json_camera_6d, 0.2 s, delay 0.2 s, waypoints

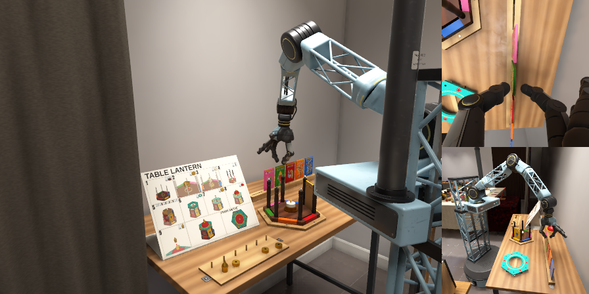R 308 64 1597, -4 96 28, -64 -24 73, 20, tips 0 -23 176, 30 124 157, 0 21 178, -30 125 157. Base. Camera 1377, -2 -98 -21
{"arm": {"position": [0.308, 0.064, 1.597], "rotation": [-0.769, 0.150, -0.621, -0.637, -0.241, 0.732], "gripper": 0.020, "thumb": [0.000, -0.023, 0.176], "index": [0.030, 0.124, 0.157], "middle": [0.000, 0.021, 0.178], "ring": [-0.030, 0.125, 0.157]}, "base": [0.000, 0.000, 0.000]}

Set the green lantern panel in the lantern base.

{"arm": {"position": [0.308, 0.093, 1.604], "rotation": [-0.769, 0.150, -0.621, -0.638, -0.240, 0.732], "gripper": 0.020, "thumb": [0.000, -0.023, 0.176], "index": [0.030, 0.124, 0.157], "middle": [0.000, 0.021, 0.178], "ring": [-0.030, 0.125, 0.156]}, "base": [-0.001, 0.000, -0.001]}
